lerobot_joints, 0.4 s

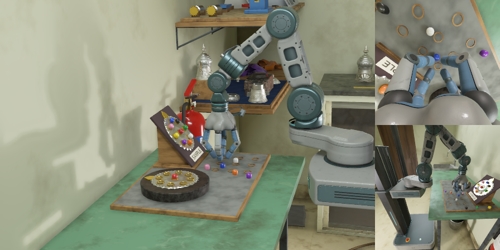R joints 29 -30 9 130 0 41 -94, 496 -73 69, 0 1 -100, -9 100 1, 27, tips 0 -23 157, 24 0 157, 0 23 157, -23 0 157. Torso joints 577. Base. Camera 12 1668 688, 32 -91 -27, -95 -32 -5
{"j1.pos": 28.6, "j2.pos": -29.5, "j3.pos": 8.6, "j4.pos": 130.5, "j5.pos": -0.4, "j6.pos": 40.8, "j7.pos": -94.1, "grip.pos": 17, "thumb_x.pos": 0.0, "thumb_y.pos": -22.9, "thumb_z.pos": 157.2, "index_x.pos": 23.7, "index_y.pos": 0.0, "index_z.pos": 157.5, "middle_x.pos": 0.0, "middle_y.pos": 23.1, "middle_z.pos": 157.2, "ring_x.pos": -23.0, "ring_y.pos": 0.0, "ring_z.pos": 156.9, "t1.pos": 577.3, "forward.pos": 0.0, "left.pos": 0.0, "turn_left.pos": 0.0}

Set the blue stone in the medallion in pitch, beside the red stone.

{"j1.pos": 29.2, "j2.pos": -29.5, "j3.pos": 9.9, "j4.pos": 131.5, "j5.pos": -0.1, "j6.pos": 38.6, "j7.pos": -94.9, "grip.pos": 17, "thumb_x.pos": 0.0, "thumb_y.pos": -22.5, "thumb_z.pos": 157.1, "index_x.pos": 23.0, "index_y.pos": 0.0, "index_z.pos": 157.8, "middle_x.pos": 0.0, "middle_y.pos": 23.3, "middle_z.pos": 157.2, "ring_x.pos": -22.5, "ring_y.pos": 0.0, "ring_z.pos": 157.1, "t1.pos": 577.3, "forward.pos": 0.1, "left.pos": 0.0, "turn_left.pos": 0.0}
